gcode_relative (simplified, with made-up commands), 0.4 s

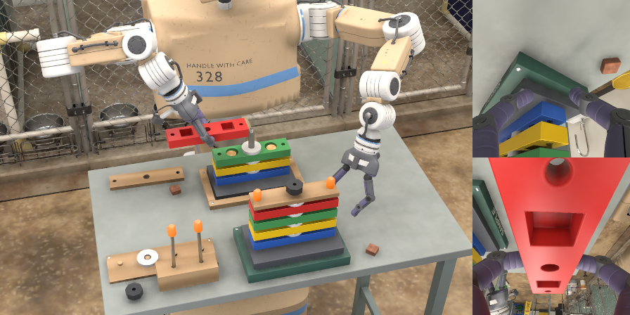R 348 -111 1064, -1 49 -87, -100 -2 0, 43, tips 0 -31 131, 0 28 131. L 548 182 941, 29 -36 -88, 77 64 -1, 40, tips 0 29 146, 0 -28 146. Base. Camera 1748 -357 2168, -75 17 -64, 22 97 -1

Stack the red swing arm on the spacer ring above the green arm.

T1 G91 G1 X-20.6 Y85.0 Z-2.5 A0.1 B0.0 C-0.6 S28.1
T2 G91 G1 X67.1 Y36.1 Z-27.8 A-3.8 B-3.4 C3.1 S40.9
